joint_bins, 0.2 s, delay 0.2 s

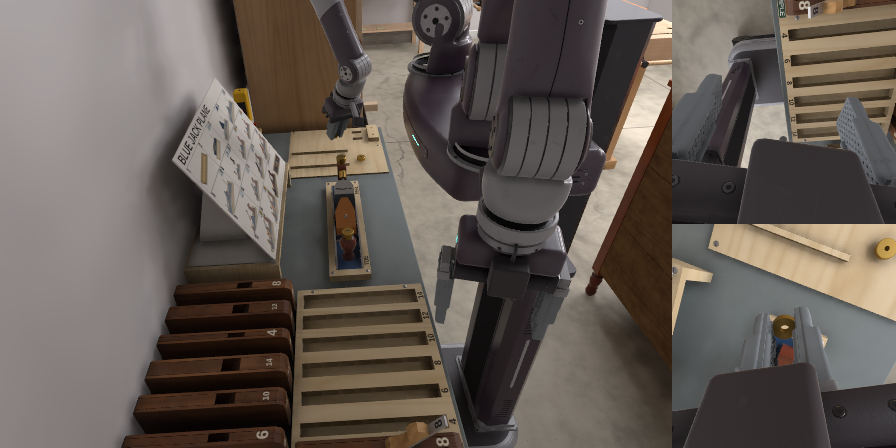R joints 27 47 22 135 15 -47 20, 291 -355 165, 24 -34 -91, -85 -52 -3, 18. L joints 75 1 30 123 1 27 -1, 131 443 323, 0 -1 -100, 96 -28 0, 94. Torso joints 930. Base. Camera 296 759 716, 1 -79 -62, -100 3 -5

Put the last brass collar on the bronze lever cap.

67 132 117 124 198 150 134 39 128 128 128 128 128 128 128 255 128 128 128 128
